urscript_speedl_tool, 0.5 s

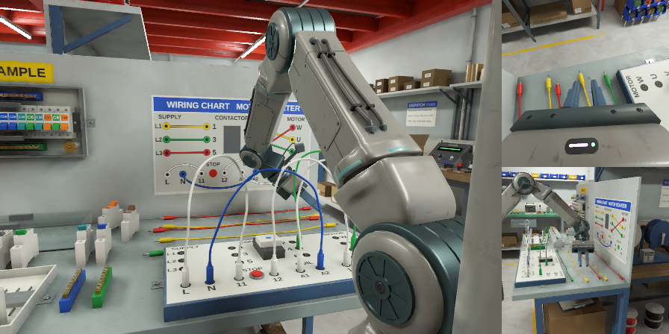R 183 223 818, 76 65 8, 12 -1 -99, 21. Base. Camera 292, 0 14 99, 100 -2 0

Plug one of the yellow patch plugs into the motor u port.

speedl(in_tool([-0.005, -0.010, 0.051, 0.29, 0.15, -0.22]), a=5)
rq_move(206)
set_base([0.000, 0.000, 0.000])
